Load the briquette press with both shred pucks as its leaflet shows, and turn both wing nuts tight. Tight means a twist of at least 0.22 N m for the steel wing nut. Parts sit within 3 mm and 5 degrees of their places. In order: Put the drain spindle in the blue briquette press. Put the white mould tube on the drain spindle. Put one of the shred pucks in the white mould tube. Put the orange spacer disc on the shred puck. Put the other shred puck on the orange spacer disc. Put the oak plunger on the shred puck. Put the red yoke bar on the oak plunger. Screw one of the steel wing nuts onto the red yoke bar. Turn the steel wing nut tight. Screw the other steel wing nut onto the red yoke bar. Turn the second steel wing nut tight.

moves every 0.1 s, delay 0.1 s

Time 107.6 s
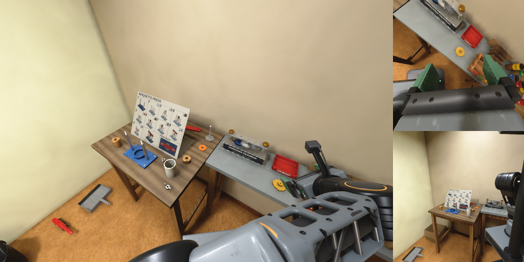C539 R581596310517568572590460517094e493557247 E494540

hold
E503510
E509534
E516562
E520579
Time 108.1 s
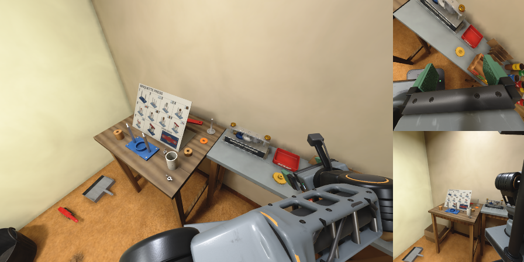C544 R583594309518568571590460515094e493555248 E495544

E519575
E513550
hold
hold
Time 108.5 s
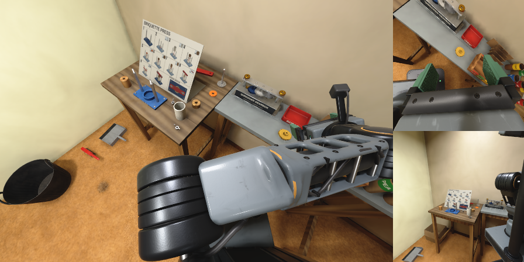C561 R589588306524568570591460508094e494550252 E500561

hold
hold
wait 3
R500497500e500497500
R500491500e500491500
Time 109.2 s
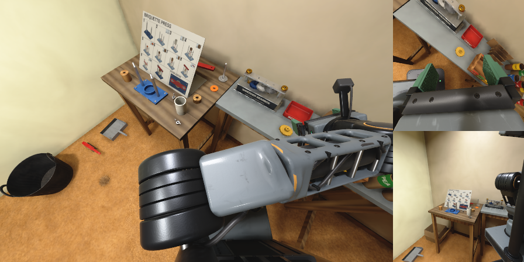C562 R589588306524568570591460508094e494550253 E500562

R500485500e500484500
R500480500e500480500
R500475500e500479500
R500474500e500479500
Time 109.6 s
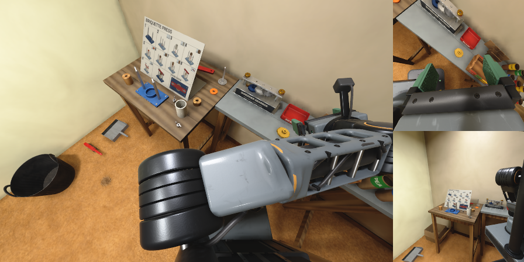C562 R589588306524568570591460508094e494551253 E500562

R500476500e500479500
R500478500e500479500
R500480500e500479500
R500480500e500479500
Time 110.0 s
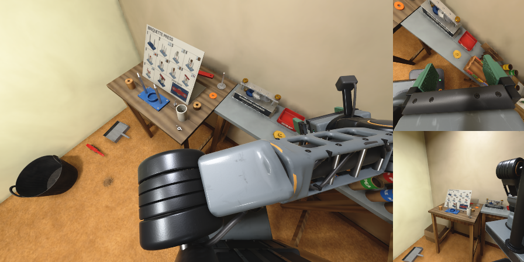C562 R589586306524568570591460508094e494551253 E500562

R500480500e500479500
R500479500e500479500
R500479500e500479500
R500479500e500479500
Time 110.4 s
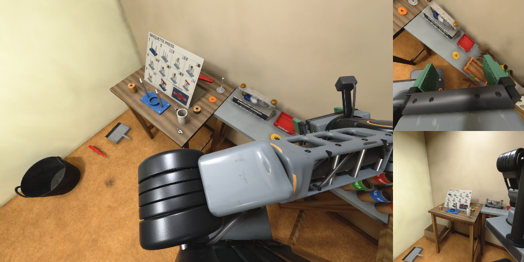C562 R589586306524568570591460508094e494551253 E500562

R500479500e500479500
R500479500e501479500
R500481501e501479500
R501486501e501479500
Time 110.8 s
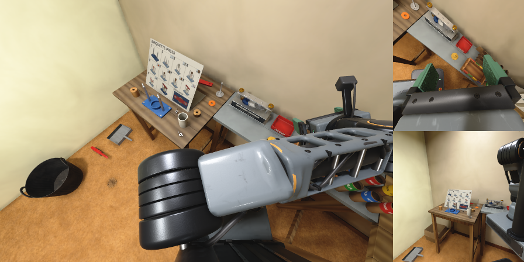C562 R589586306524568570591460508094e494551253 E500562

R500492500e501486500
hold
R500499500
hold
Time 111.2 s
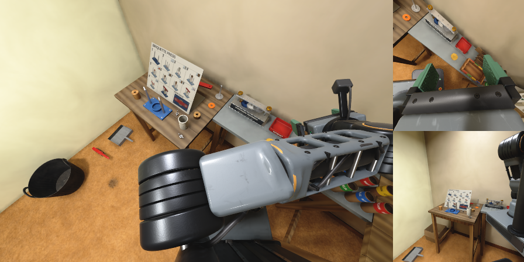C562 R589588306524568570591460508094e495550253 E500562

hold
hold
R498500502
hold
hold
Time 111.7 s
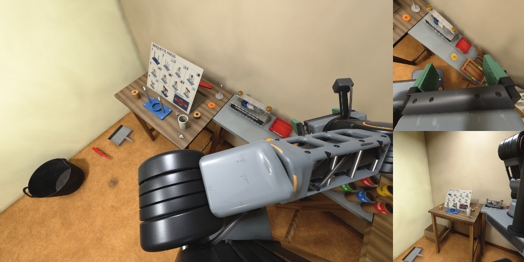C562 R589588306524568570591460508094e494550252 E500562

hold
R517504501499499502500
R533508504499498505500
R541513514499497508500
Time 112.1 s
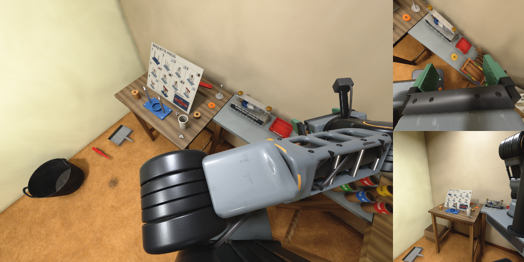C562 R592589307523568569591460508094e499547253 E500562

R533514523498496509500
R506512532498496508500
R480509539499496508500
R463505538499497507500
